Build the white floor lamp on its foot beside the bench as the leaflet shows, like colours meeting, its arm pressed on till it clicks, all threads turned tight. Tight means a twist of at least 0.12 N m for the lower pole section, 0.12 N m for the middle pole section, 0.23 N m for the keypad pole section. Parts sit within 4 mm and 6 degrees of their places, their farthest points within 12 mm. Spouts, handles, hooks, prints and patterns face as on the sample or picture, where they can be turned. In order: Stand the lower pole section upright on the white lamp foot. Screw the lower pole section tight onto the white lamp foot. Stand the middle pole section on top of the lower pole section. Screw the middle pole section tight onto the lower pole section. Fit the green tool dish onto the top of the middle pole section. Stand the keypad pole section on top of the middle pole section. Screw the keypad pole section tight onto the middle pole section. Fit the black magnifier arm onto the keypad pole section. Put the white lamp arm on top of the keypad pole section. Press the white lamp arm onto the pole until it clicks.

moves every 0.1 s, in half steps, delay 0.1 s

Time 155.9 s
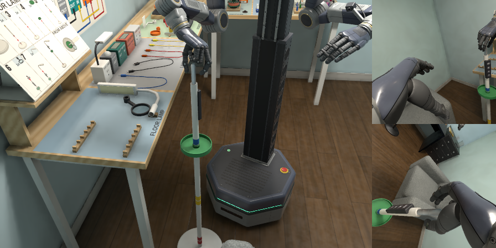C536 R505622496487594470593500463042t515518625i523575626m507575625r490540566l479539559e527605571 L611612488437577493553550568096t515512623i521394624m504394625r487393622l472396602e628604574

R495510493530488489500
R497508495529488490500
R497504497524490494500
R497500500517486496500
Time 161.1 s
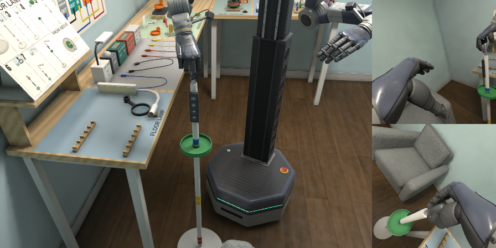C536 R504626496500600500514500401007t514534625i524555626m506557625r490542556l478541551e491601593 L611612488437577493553550568096t515512623i521394624m504394625r487393622l472396602e628605574

R500500503502602501500
R500500503502604501500e523504460
R500500503502604501500
R499500502502600501500
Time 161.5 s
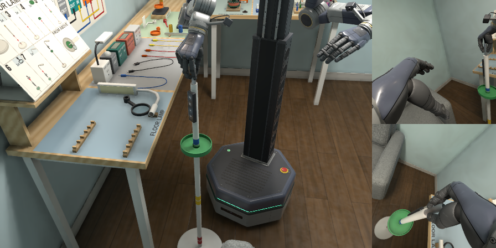C536 R504626496501600500440500420007t514534625i524555626m506557625r490543556l478541551e502605590 L611612488437577493553550568096t515512623i521394624m504394625r487393622l472396602e628604574

R502500501502584501500
R502500501502564501500
R500498503502536501500
hold
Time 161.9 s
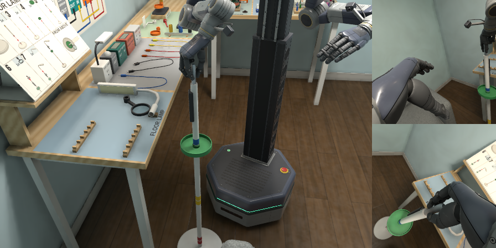C536 R504626496500600500406500465007t514534625i524555626m506557625r490543556l478541551e504602576 L611612488437577493553550568096t515512623i521394624m504394625r487393622l472396602e628604574

Rt504516494i498491496
hold
hold
hold
hold
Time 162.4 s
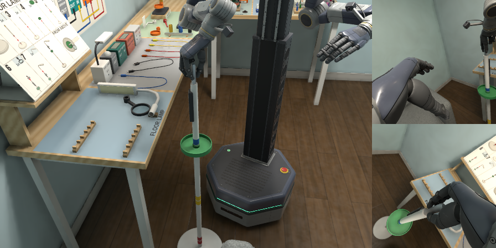C536 R504626496500600500406500467007t515534624i525554625m506557625r490543556l478541551e504602574 L611612488437577493553550568096t515512623i521394624m504394625r487393622l472396602e628604574

hold
R500496503t503511497i498494498m500494498
R500494503500496500500t501503499i499498499m500498499
R500494503500474500500t500499500i500501500m500501500e488504521
R500496503498446499500t500498500i500502500m500502500
R500496506498422499500t500497500i500503500m500504500 L502498504
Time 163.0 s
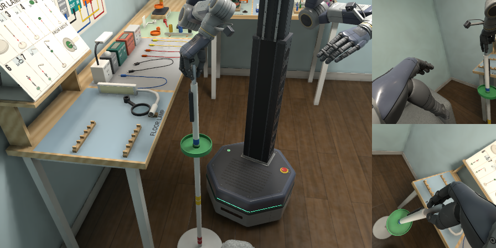C536 R504626496500600501409500459010t515532624i525556626m506557625r490543556l478541551e503602576 L611612488437577493553550568096t515512623i521394624m504394625r487393622l472396602e628605574

R500498506500404500500t500496500i500505500m500505500e492514572
R500498503500398500500i500507500m500505500r500499502l501498503
R500498503500398500500t500500499i499505500r500498506l500498505 L499500502
R502500501498398499500t500501500r500498504l500499504
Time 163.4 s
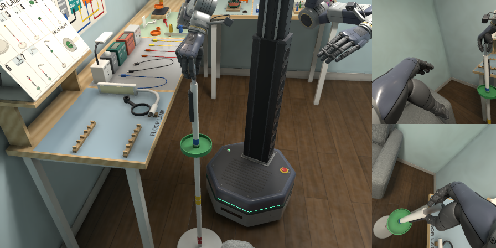C536 R504626496500600501455501411018t515528624i525561626m506562625r490543556l479541552e501605590 L611612488437577493553550568096t515512623i521394624m504394625r487393622l472396602e628604574

R500500500498398499500r500498506l500499502e438470508
R499498502500398500500r500499505l500500502
R499498504500396500500t500501500
R500498503501396498500
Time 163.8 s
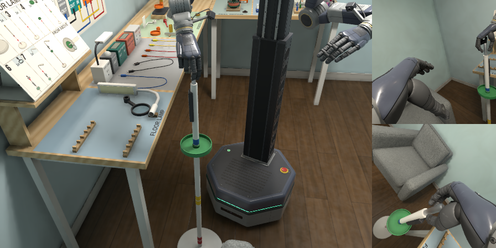C536 R504625496499600500531501405020t515529624i524564626m506564625r490540563l478539556e489599592 L611612488437577493553550568096t515512623i521394624m504394625r487393622l472396602e628604574

R500498503501398498500r500500501l501500502
R502498501500398497500
R502498501498398499500
R502496501500396500500l500500501
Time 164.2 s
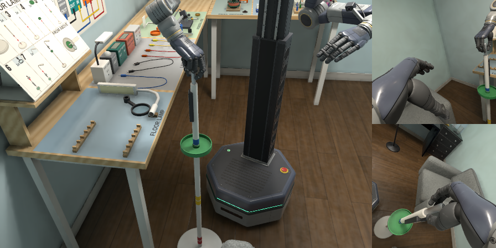C536 R503626496500600500589500455019t515530624i524564626m506564625r490540566l479539558e478587580 L611612488437577493553550568096t515512623i521394624m504394625r487393622l472396602e628604574

R502496501500396500500
R503498500500398500500
R502498501500398500500e532438409
R500498503500398500500
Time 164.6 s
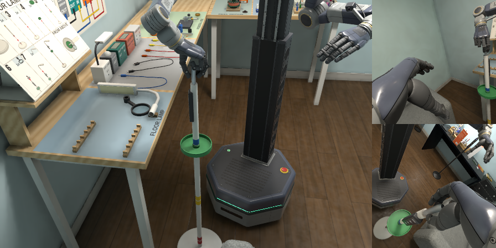C536 R503625496500600500595500532019t515530624i524564626m506564625r490540566l479539559e479574559 L611612488437577493553550568096t515512623i521394624m504394625r487393622l472396602e628604574

R500498503500402500500
R500498503500414500500
R500498503500434500500
R500498503500462500500
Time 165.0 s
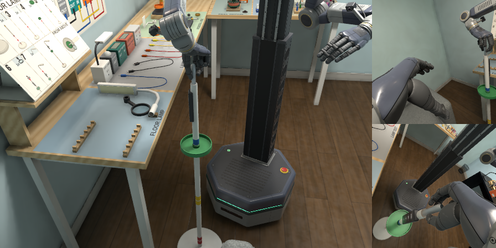C536 R504625496500600501549499587019t515530624i524564626m506564625r490540566l479539559e488565544 L611612488437577493553550568096t515512623i521394624m504394625r487393622l472396602e628605574

hold
hold
hold
hold
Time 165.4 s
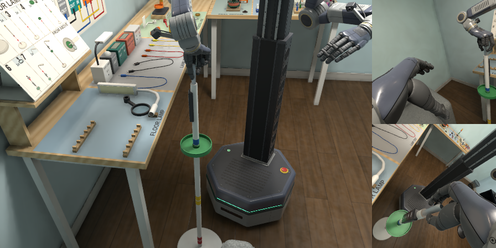C536 R504625496500600501533499594019t515530624i524564626m506564625r490540566l479539559e490563542 L611612488437577493553550568096t515512623i521394624m504394625r487393622l472396602e628605574

hold
R502502504t500505500i500494500m500495500
hold
R500502503i500493500m500495500
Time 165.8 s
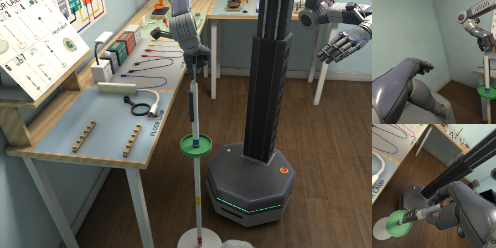C536 R504625496500600501534499594015t515532624i524561626m506562626r490540566l479539559e490564542 L611612488437577493553550568096t515512623i521394624m504394625r487393622l472396602e628605574

R499502502t500499500i500493500m500495500
R500502503t500499500i500498499m500495500
R500502503497504500500m500494500
R499502504497528500500t501505499i499496499m500499499e484502510
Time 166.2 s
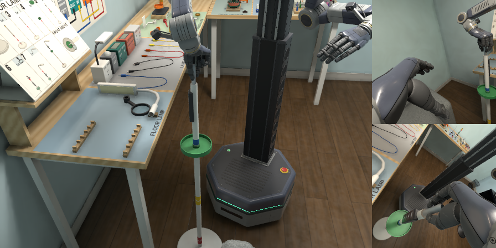C536 R504626496500600500534500594010t515531625i524557626m506556626r490540566l479539559e491564542 L611612488437577493553550568096t515512623i521394624m504394625r487393622l472396602e628605574

R499502504500554500500t501511497i499492498m500498498r500500498l500500499
R499500502500578500500t502515496i498491498m499496497r500500497l501500497
R500500503500594500500
R499500504498602499500t504514496i498492497m499494497r500500497e454546574
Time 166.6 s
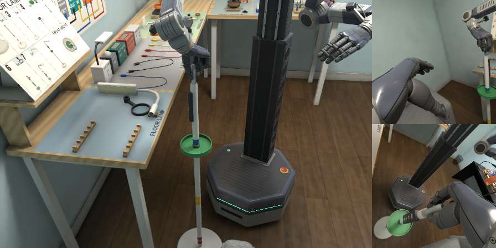C536 R504626496499600500573500568008t513533624i524555626m506556625r490540564l479539557e486567547 L611612488437577493553550568096t515512623i521394624m504394625r487393622l472396602e628604574

R499500504498602499500t504515495i498490497r500500497l500500498
R499500504500602500500t504516495m500493497l500500498
R500500503500602500500i498490496m500494497r500500497l500500498e485560595
R500502503500602500500t505516495i497490496l500501498
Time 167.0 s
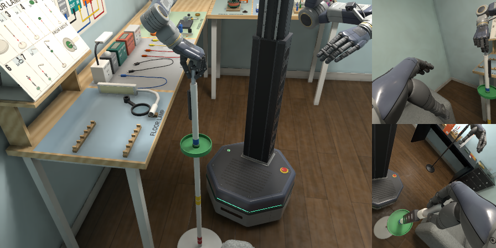C536 R503626496499600500600501497007t513534624i525555626m506555625r491540561l479539555e478578566 L611612488437577493553550568096t515512623i521394624m504394625r487393622l472396602e628604574

R502502504500602500500r500501497l500501498
R502500504500602500500e527556583
R502502504500602500500l500501498
R502502501500602500500r499501499
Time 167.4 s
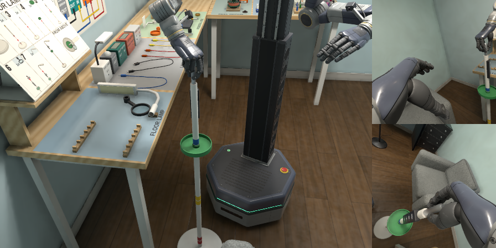C536 R503626496500600500568500427007t513533624i524555626m506555625r491541558l479540553e480591585 L611612488437577493553550568096t515512623i521394624m504394625r487393622l472396602e628604574

R502500501500602500500
R503502503502602501500
R503502503502602501500t506516495r500501499l500501499
R502500501502602501500
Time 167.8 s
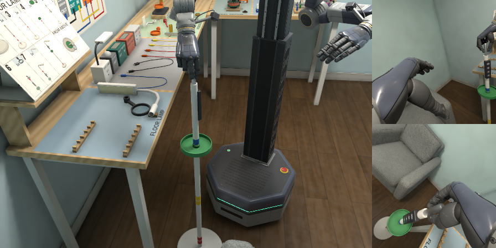C536 R504626496501600500496500400007t513533624i524555626m506555625r490542557l478541551e494602594 L611612488437577493553550568096t515512623i521394624m504394625r487393622l472396602e628604574

R500502503502604501500e528508461
R502502504502604501500
R500500503502600501500
R502500501502586501500
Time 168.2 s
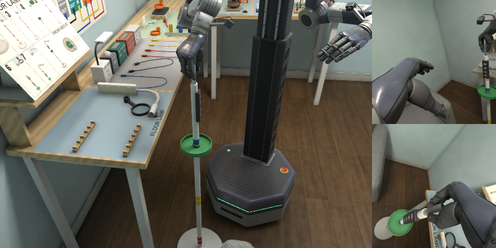C536 R504626496501600499427500432007t513533624i524555626m506555625r490542556l478542551e501605587 L611612488437577493553550568096t515512623i521394624m504394625r487393622l472396602e628604574

R503500503502568501500e503480437
R503500503502538501500
hold
hold
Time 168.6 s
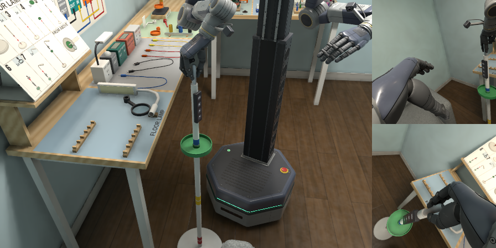C536 R504626496500600499406500467007t513533624i524555626m506555625r490542556l478542551e503601575 L611612488437577493553550568096t515512623i521394624m504394625r487393622l472396602e628604574

hold
R500500503
Rt507517495r500501500
R500502503
hold
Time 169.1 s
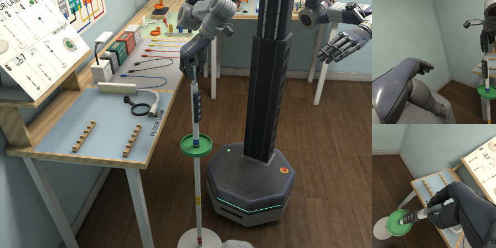C536 R504626496500600500406500467007t514533624i524555626m506555625r490542556l478542551e503601574 L611612488437577493553550568096t515512623i521394624m504394625r487393622l472396602e628604574

hold
Rt503508498i499494498m500497499
R500500503501496498500t499500500i500499500m500499500
R500500503501474498500t500498500i500501500m500502500
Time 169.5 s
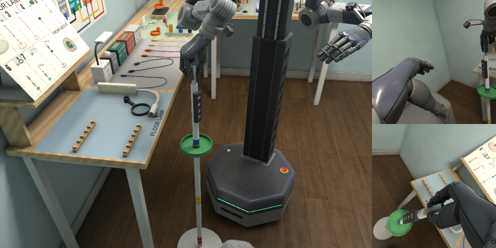C536 R504626496500600500406500467007t514533624i524556626m506555625r490543556l478542551e503601574 L611612488437577493553550568096t515512623i521394624m504394625r487393622l472396602e628604574

R500500503500446500500t500497500i499503500m500503500
R502500504500422500500t500497500i500504500m500505500
R502498504500406500500t500495499i500510499m500507500r500499502l500499501e490514570
R499498504500398500500t501499500i499507499r500500504l501498505
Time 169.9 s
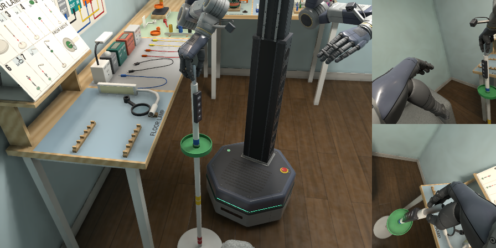C536 R504626496500600501425501434013t514530625i524559627m506558625r490543556l478542551e502604583 L611612488437577493553550568096t515512623i521394624m504394625r487393622l472396602e628604574

R499498502498396499500i499503499r500499504l500498504
R500498500498398499500r500497504l501498506e456484528
R499498502499398502500t500501500r500498504
R497498503500398500500r500499505l501499504
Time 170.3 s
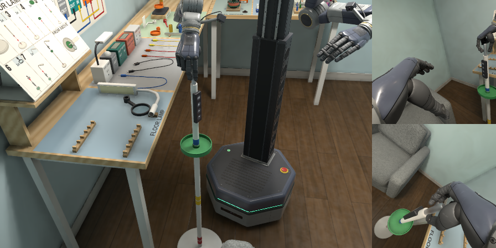C536 R504626496500600501493501400020t515529625i523565625m506564625r490541561l478540555e496603593 L611612488437577493553550568096t515512623i521394624m504394625r487393622l472396602e628605574

R500498503500398497500
R500498503500398497500
R500498503500396500500
R502496501500396500500r500500501
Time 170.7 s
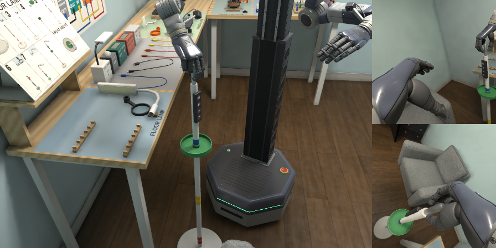C536 R504626496500600500565500424020t515529625i523564625m506564625r490540565l479539559e482593588 L611612488437577493553550568096t515512623i521394624m504394625r487393622l472396602e628605574

R502496501500396500500
R502496501498398499500
R503496500498398499500e506434403
R502498501500398500500
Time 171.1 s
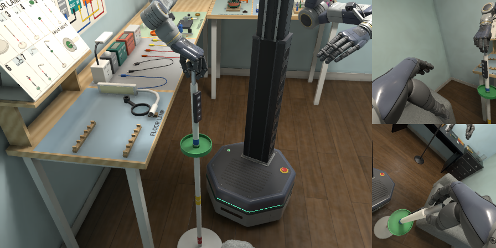C536 R503626496500600500600500493020t515529625i523564625m506564625r490540566l479539559e477580570 L611612488437577493553550568096t515512623i521394624m504394625r487393622l472396602e628604574

R500498503500398500500
R503498503500398500500
R502498501499400502500
R500498503499414502500
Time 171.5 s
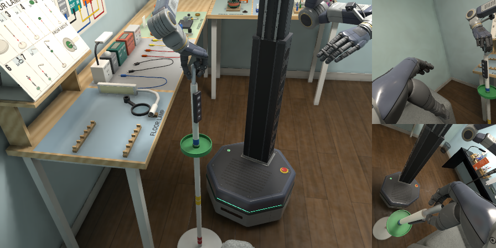C536 R504626496500600500575499566020t515529624i523564625m506564625r490540566l479539559e484568550 L611612488437577493553550568096t515512623i521394624m504394625r487393622l472396602e628604574

R500498503500434500500e527474468
R499500504500462500500
hold
hold
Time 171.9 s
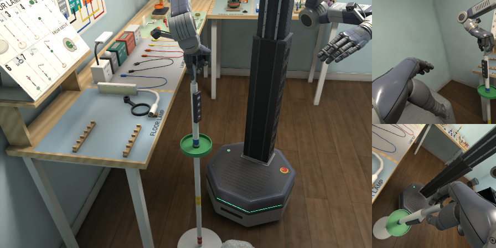C536 R504625496500600500534500594020t515529624i523564625m506564625r490540566l479539559e489563542 L612612488437577493553550568096t515512623i521394624m504394625r487393622l472396602e628604574

hold
Rt500505500i500496500m501497500
R500500503i500495500m501496501
R500502503t500505500i500495500
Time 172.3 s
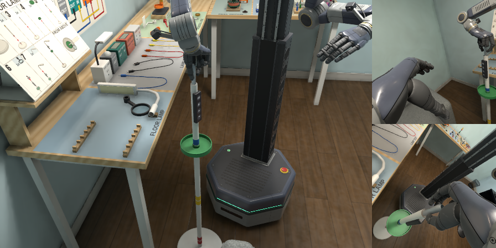C536 R504625496500600500534500594018t515530625i523564625m506563625r490540566l479539559e489563542 L611612488437577493553550568096t515512623i521394624m504394625r487393622l472396602e628604574

R500502503t500505500i500495500m500495500
R500502503t500500499i500495500m500494500
R500502503500504500500t500502499i500499499m500499499
R500502503500528500500t501508497i499497498m499497498r500500499
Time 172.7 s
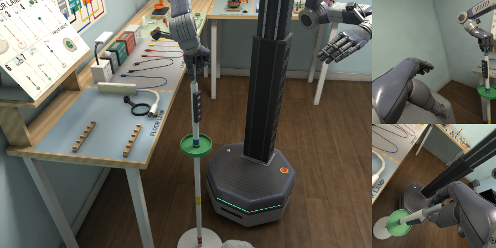C536 R504626496500600500534500594010t515533625i524558626m507558626r490540566l479539559e490563542 L611612488437577493553550568096t515512623i521394624m504394625r487393622l472396602e628604574

R500502503500554500500t502516495i499496498m499496497r500500497l500501498
R499502504500578500500t503519494i499493498m499493497l501500497
R499502504500594500500t503517495r500500497l501500497e454534561
R499500504500600500500t503515495m500493497r500500497l501500497
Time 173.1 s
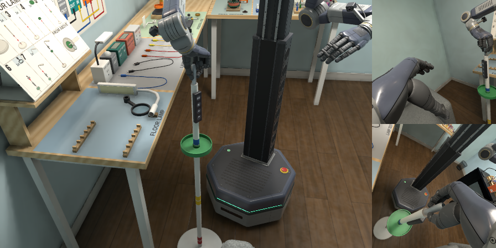C536 R504626496500600500567500575008t514535624i524558625m506558625r490540564l479539557e486567547 L611612488437577493553550568096t515512623i521394624m504394625r487393622l472396602e628604574

R500500506498602499500
R502502504497604500500r500500497l500500498e469558596
R500502503500604500500r500500497l500500498
R502502504500602500500
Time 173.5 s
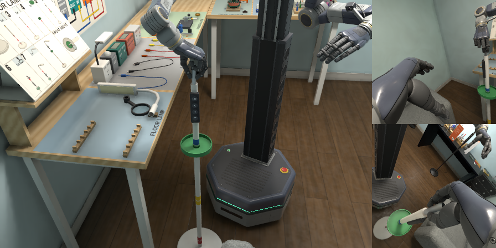C536 R503626496500600500600500506007t514536624i524557625m506558625r491540561l479539555e477577566 L611612488437577493553550568096t515512623i521394624m504394625r487393622l472396602e628604574

R503502503499602502500i498492497r499501497l500501498
R502502501499602502500e524556583
R502502501500602500500
R503502503500602500500
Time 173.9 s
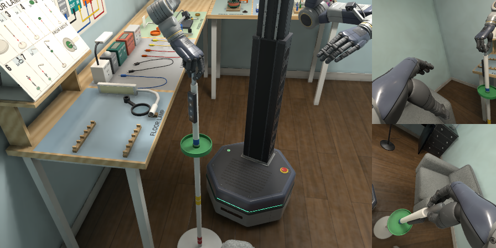C536 R503626496500600500575500434007t514536624i524557625m506558625r490541557l479540552e479590586 L611612488437577493553550568096t515512623i521394624m504394625r487393622l472396602e628604574

R503502503500602500500r500501499l500501499
R502502501499602502500
R502502501500602503500
R503502503502602501500
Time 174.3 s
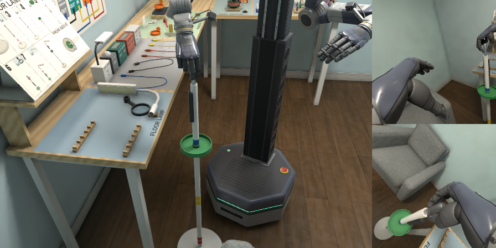C536 R503626496501600500506500400007t514536624i524557625m506558625r490542556l478541551e492601595 L611612488437577493553550568096t515512623i521394624m504394625r487393622l472396602e628604574

R502502501502602501500r500502499l500501500e529508459
R502502501502602501500
R499502502502600501500
R500500503502588501500
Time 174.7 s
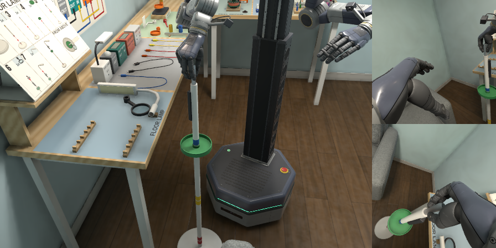C536 R504626496501600500434501425007t514536624i524557625m506558625r490543556l478542551e500604587 L611612488437577493553550568096t515512623i521394624m504394625r487393622l472396602e628605574

R503500503500568503500
R503500503500538503500
R500500503502512501500
hold
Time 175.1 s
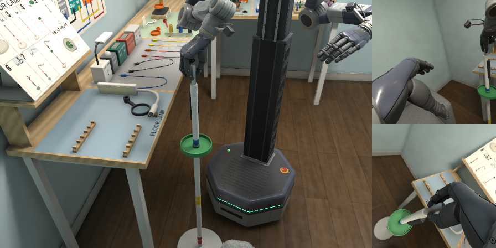C536 R504626496500600499406500467007t514536624i524557625m506558625r490543556l478542551e503602575 L611612488437577493553550568096t515512623i521394624m504394625r487393622l472396602e628605574

hold
Rt503511497i498494498m500494498
R500498503500496500500t501504499i499498499m500498499
R500498503500472500500t500499500i500501500m500501500e488502521
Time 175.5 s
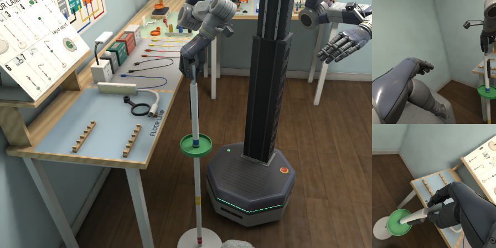C536 R504626496500600500406500467007t514536624i524557625m506558625r490543556l478542551e503601574 L611612488437577493553550568096t515512623i521394624m504394625r487393622l472396602e628604574

R500498503500446500500t500498500i500502500m500502500
R499498504501422498500t500497500i500503500m500504500
R499498504500404500500t499497500i500503500m500504500
R500498503498398499500e484506565
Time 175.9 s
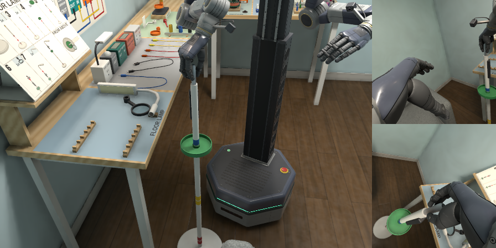C536 R504626496500600501425501434013t515533624i524560625m507560625r490543556l478542551e501603583 L611612488437577493553550568096t515512623i521394624m504394625r487393622l472396602e628604574

R502498501498398499500t500499500i500502500r500499502l500500502
R499498502498398499500t501499500i500502500r500498506l501498505
R500500503500398500500r500498504l501497505e437468510
R499498502500398500500r500498506l501498505
